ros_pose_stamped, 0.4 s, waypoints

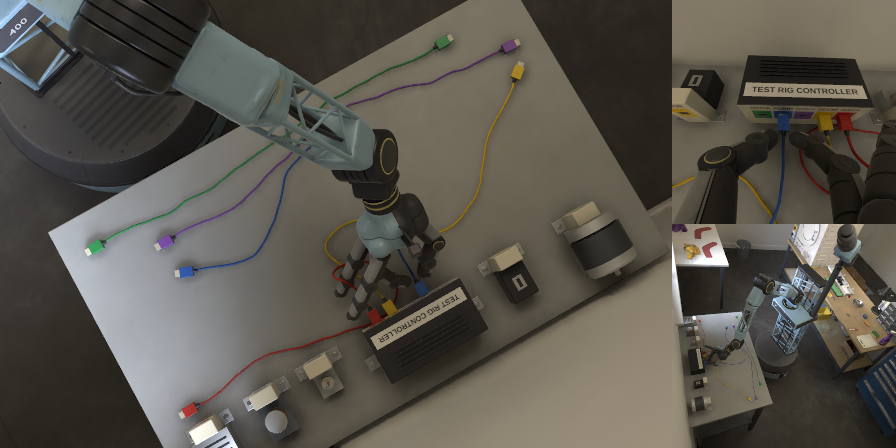R 892 107 57, 66 -22 -72, -31 -95 0, 13, tips 0 -20 176, 30 123 158, 0 17 178, -30 124 158. Base. Camera 820 -11 1486, -6 6 -100, 72 70 0
pose: {position: {x: 0.8922, y: 0.1074, z: 0.0566}, orientation: {x: 0.915, y: -0.147, z: 0.372, w: 0.058}}
gripper: {position: 0.0132}
thumb: {thumb_x: 0.0000, thumb_y: -0.0197, thumb_z: 0.1756}
index: {index_x: 0.0303, index_y: 0.1235, index_z: 0.1582}
middle: {middle_x: 0.0000, middle_y: 0.0168, middle_z: 0.1777}
ring: {ring_x: -0.0303, ring_y: 0.1237, ring_z: 0.1580}
base: {forward: 0.0000, left: 0.0000, turn_left: 0.000}

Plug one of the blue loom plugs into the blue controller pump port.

pose: {position: {x: 0.8943, y: 0.1061, z: 0.0569}, orientation: {x: 0.914, y: -0.148, z: 0.373, w: 0.057}}
gripper: {position: 0.0079}
thumb: {thumb_x: 0.0000, thumb_y: -0.0162, thumb_z: 0.1756}
index: {index_x: 0.0303, index_y: 0.1249, index_z: 0.1568}
middle: {middle_x: 0.0000, middle_y: 0.0138, middle_z: 0.1777}
ring: {ring_x: -0.0303, ring_y: 0.1248, ring_z: 0.1571}
base: {forward: 0.0004, left: 0.0000, turn_left: -0.001}
